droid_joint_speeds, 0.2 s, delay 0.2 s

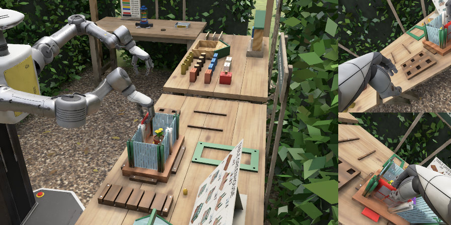R joints 84 27 -81 103 47 -87 101, 660 68 164, 2 1 -100, 100 -8 2, 0, tips 17 42 135, 26 58 136, 6 58 135, -11 58 131. L joints 28 99 -28 127 72 -54 45, 561 440 240, 1 -1 -100, -100 9 -1, 42, tips 14 -22 134, 25 -80 135, 6 -80 135, -11 -80 132. Torso joints 675. Base. Camera 976 -1226 926, -14 86 -48, 99 15 -1

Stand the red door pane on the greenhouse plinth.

[-0.02, 0.00, -0.01, -0.02, -0.02, 0.02, -0.01, 1.00, 0.000, 0.000, 0.000, 0.000, 0.000, 0.000, 0.000, 0.000, 0.000, 0.000, 0.000, 0.000, 0.01, -0.01, 0.00, -0.01, 0.00, -0.01, -0.01, 0.59, 0.000, 0.000, 0.000, 0.000, 0.000, 0.000, 0.000, 0.000, 0.000, 0.000, 0.000, 0.000, 0.000, 0.000, 0.000, 0.00]
